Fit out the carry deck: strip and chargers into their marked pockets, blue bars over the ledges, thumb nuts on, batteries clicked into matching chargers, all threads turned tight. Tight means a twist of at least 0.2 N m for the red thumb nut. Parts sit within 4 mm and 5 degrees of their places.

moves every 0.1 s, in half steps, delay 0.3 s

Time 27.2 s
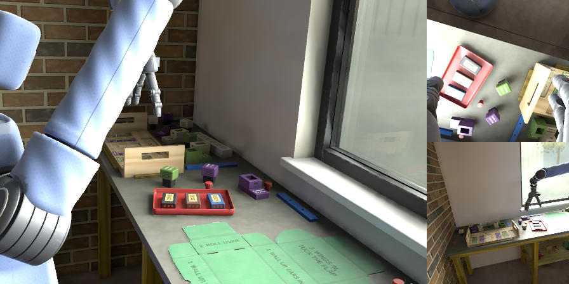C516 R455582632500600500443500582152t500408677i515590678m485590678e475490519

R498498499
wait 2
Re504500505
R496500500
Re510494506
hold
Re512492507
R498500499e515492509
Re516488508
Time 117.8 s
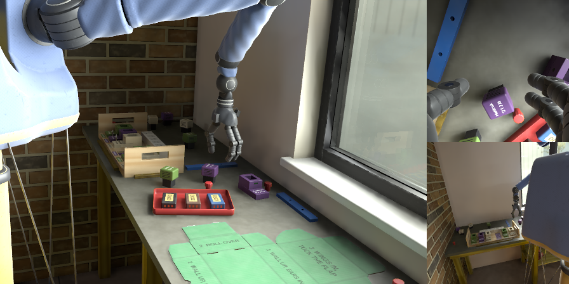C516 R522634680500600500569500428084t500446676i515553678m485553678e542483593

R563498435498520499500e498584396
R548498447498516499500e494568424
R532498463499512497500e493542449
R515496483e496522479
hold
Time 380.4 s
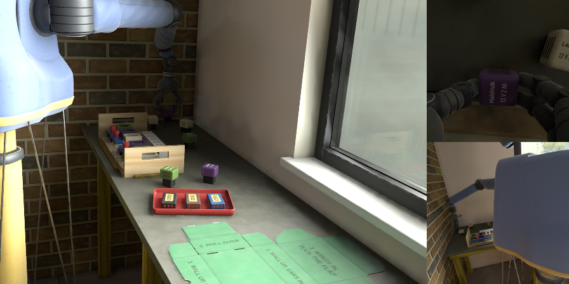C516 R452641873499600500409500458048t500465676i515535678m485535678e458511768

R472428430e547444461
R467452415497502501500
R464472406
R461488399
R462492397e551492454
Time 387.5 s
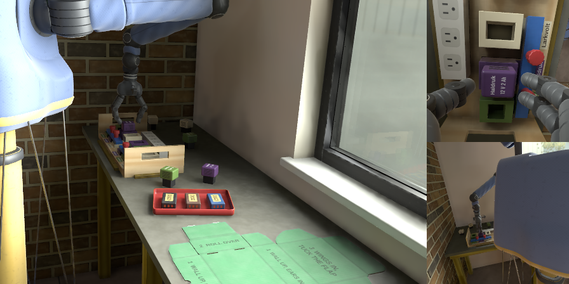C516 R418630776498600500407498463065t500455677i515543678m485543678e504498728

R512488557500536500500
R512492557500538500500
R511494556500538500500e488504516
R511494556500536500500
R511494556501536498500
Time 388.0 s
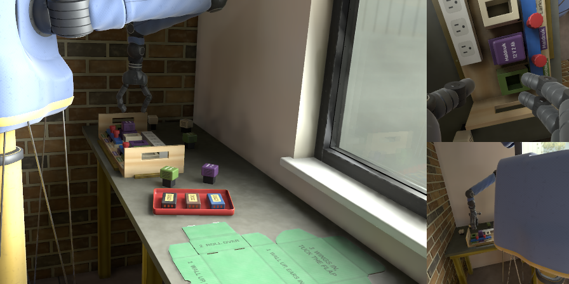C516 R422621790498600500400498493065t500455677i515543678m485543678e502493729

R514498555501536498500
R512498557500536500500
R511496556500538500500
R512496554501538498500e482508522
R514496555501536498500e478506524
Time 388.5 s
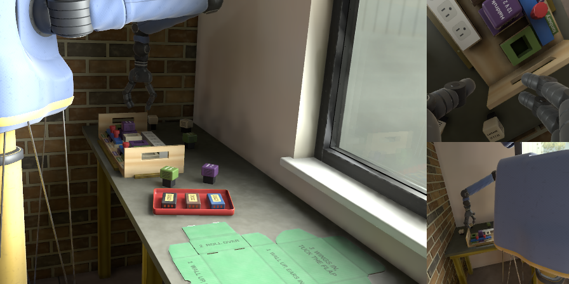C516 R426621806498600500404498529065t500455677i515543678m485543678e498494734

R511496556501536498500
R512496554501536498500
R512496557501536498500
R511496556500536500500
R512498554500536500500
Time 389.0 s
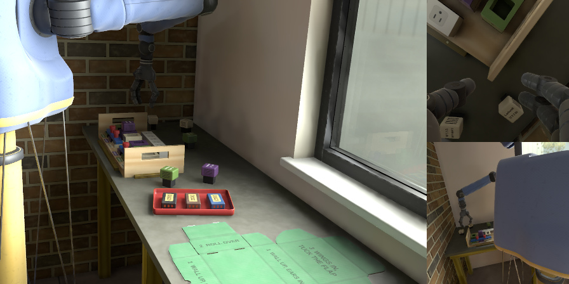C516 R430621822498600500421499561065t500455677i515543678m485543678e493497740

R511500556501536498500e470510531
R511506556501538498500e459490536
R511512556501536498500e460496534
R512524554501534498500e462526536
R511540547501532498500e466542533
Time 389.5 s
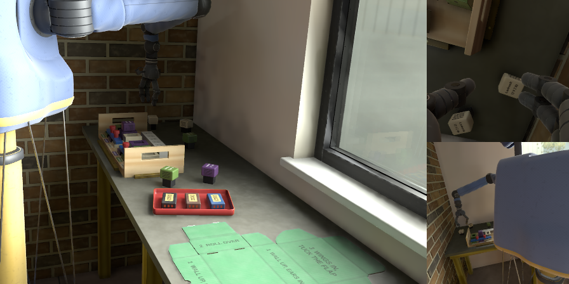C516 R434621838499600500447499585065t500455677i515543678m485543678e487500747

R507544530501520498500
R502538513501510498500
R497520501
hold
R497496498
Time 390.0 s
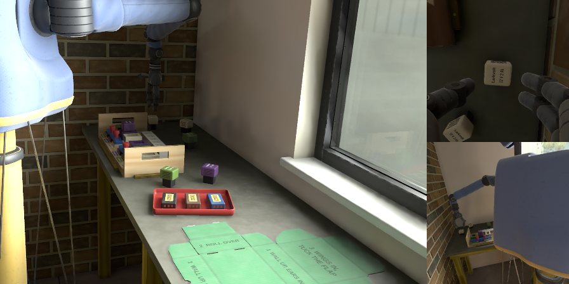C516 R437631850499600499471501596065t500455677i515543678m485543678e477504756

hold
R497500498
R497514498
R497528498
R495538497
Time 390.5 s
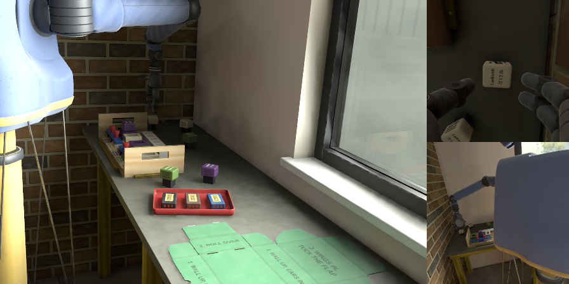C516 R437633850500600500472500596065t500455677i515543678m485543678e477507756

R495540497
R495534497
R497522498e496514507
R498516496
R497512498
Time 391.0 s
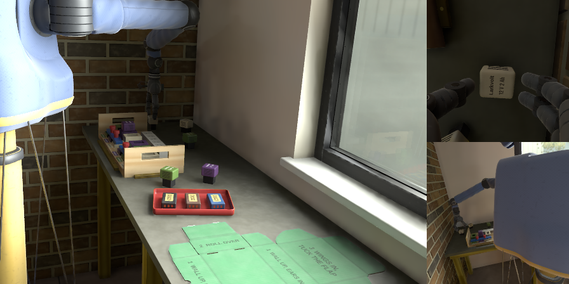C516 R437642850500600500472500596065t500455677i515543678m485543678e476512757

hold
hold
hold
hold
hold
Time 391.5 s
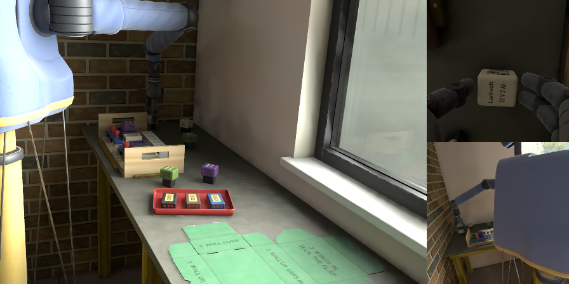C516 R436646850500600500472500596065t500455677i515543678m485543678e475515758

hold
R499496497
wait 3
Rt500505500i500495500m500495500
hold
Rt500505500i500495500
Rt500505500i500495500m500495500
Rt500505500i500495500m500495500
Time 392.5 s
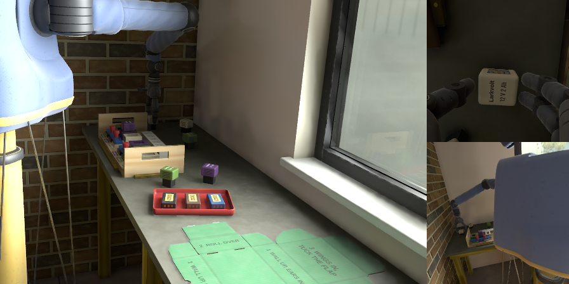C516 R437646849500600500472500596064t500456677i515543678m485542678e475514757

Rt500505500i500495500
Rt500501500i500499500m500501500
Rt500511497i500492498m500492498
Rt500522493i500484496m500484496
Rt500530489i500477493m500477493
R497484498m500477494
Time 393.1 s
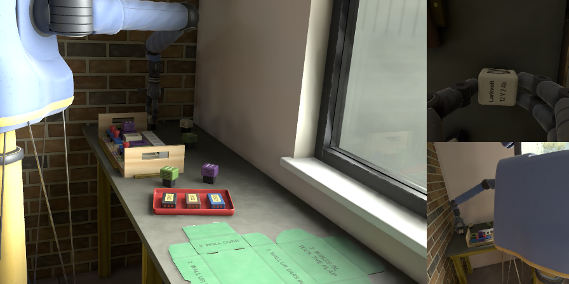C516 R437646849500600500472500596051t500462677i515536678m485536678e475514757

R497464498t500529490i500477494
R497438498502498501500m500477494
R496414495
R496398488500494500500e509442489
R494396480498490499500e507436488
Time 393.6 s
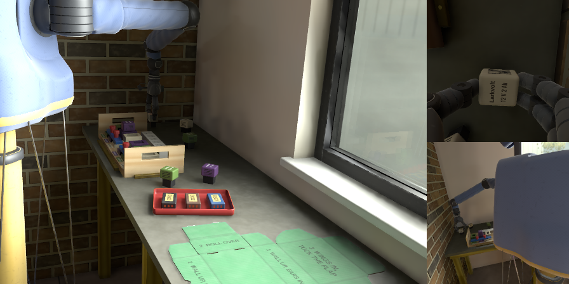C516 R437641849500600500472500596048t500465676i515535678m485535677e476513757

R494400468498484499500e514440481
R493410454500476500500e526444469
R491428441500470500500e527454467
R491452434497466501500e527466467
R490476431497464501500e530480466
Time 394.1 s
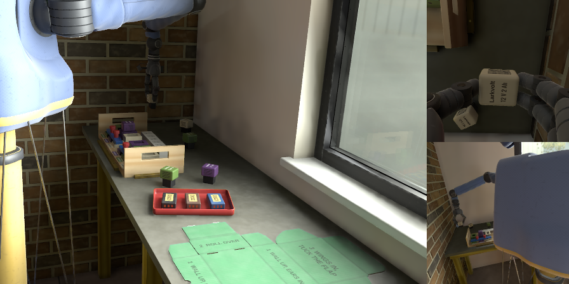C516 R436615844500600501462499592048t500465676i515535678m485535677e481496751

R488494432497464501500e528490470
R489502430498464499500e528494470
R489504430500466500500e529496468
R489502430499466502500
R489500430497464501500
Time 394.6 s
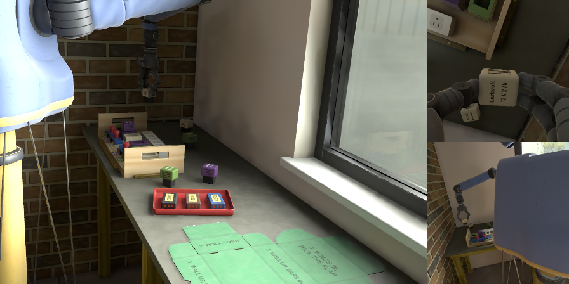C516 R434607826499600501434499575048t500465676i515535678m485535677e490486740

R489500430497464501500
R490502431499466502500e524498468
R489502433500464500500e524496468
R490502431500464500500e520498470
R489502430497466501500e519496472
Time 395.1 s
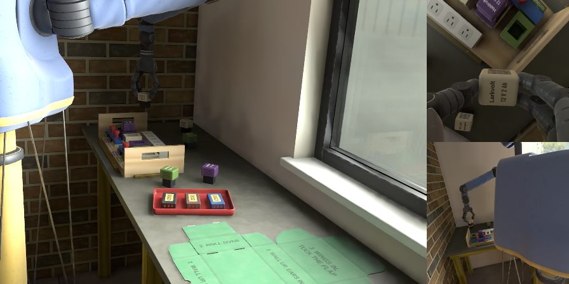C516 R431609806499600500413499549048t500465676i515535678m485535677e498485731

R489502430497466501500
R488502432500464500500
R488502432500464500500
R490502431499466502500
R490502431499466502500e520500467
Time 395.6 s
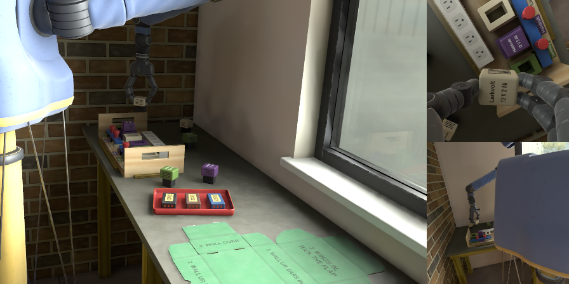C516 R429610787499600500401499516048t500465676i515535678m485535677e504483722

R489508430497464501500e516500474
R488512432498464499500e515510479
R490526435500468500500e518522478
R490542440499470502500e518532483
R491548453499476502500e512536491
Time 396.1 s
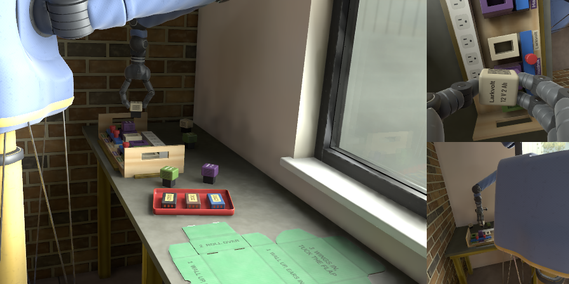C516 R427613768499600499402498482048t500465676i515535678m485535677e509483715

R495544474500488500500
R496528491500496500500
R497510498
hold
hold
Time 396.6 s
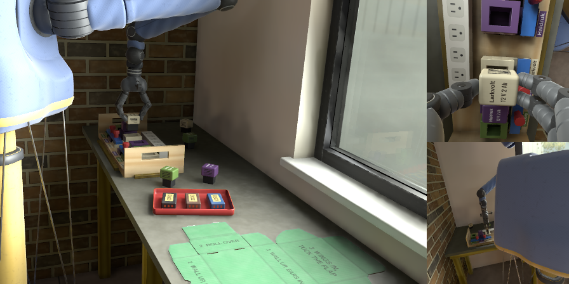C516 R425624756498600499408498462048t500465676i515535678m485535677e512490713

hold
R498508499
R499518502499500497500
R497520501
R496516500
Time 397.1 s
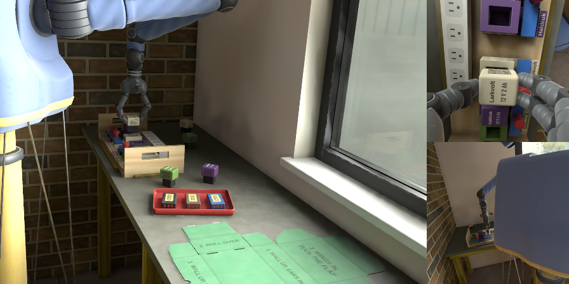C516 R425625756498600499408498461048t500465676i515535678m485535677e512491713

R498512499
R498512499
R497514498
R497514498
R498514499e500510500
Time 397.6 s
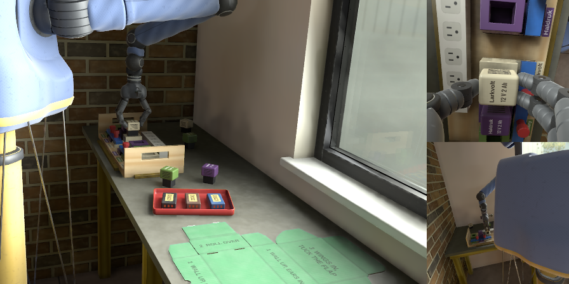C516 R426631757499600498408499461048t500465676i515535678m485535677e511495716

R498516499e504508498
R497516498
R497522498t500528491i500476493
R498522499
R499520497
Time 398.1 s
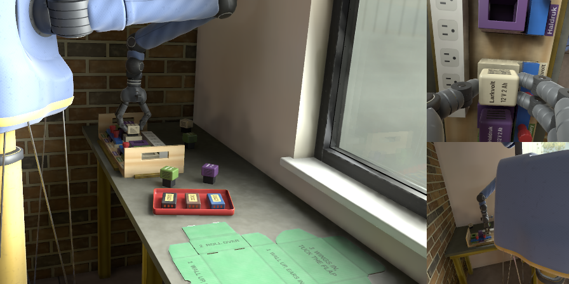C516 R425635757499600498408498461048t500465676i515535678m485535677e511497717

Rt500528490i500477494
hold
R498518499
hold
R497516498
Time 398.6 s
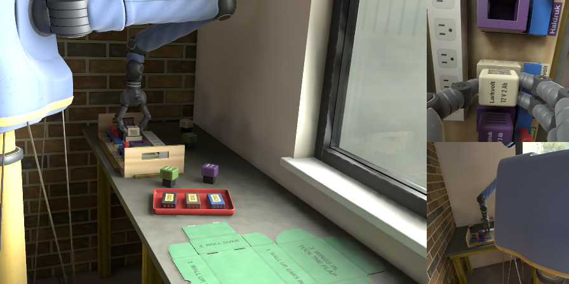C516 R425637757499600499408499461047t500465675i515535677m485535677e511499717

R497508498
R498500499
R498496499
R497494498
R497494498
hold
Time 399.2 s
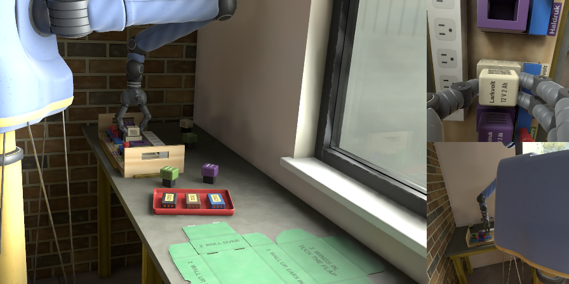C516 R426637757499600498408498461047t500466675i515535677m485535677e511499717

hold
Rt500515497i500488498m500488498
Rt500501500i500500501m500499500
Rt500499500i500501500m500501500
Rt500498500i500503500m500503500
Rt500497499i500503499m500503499
Rt500495500i500505500m500505500
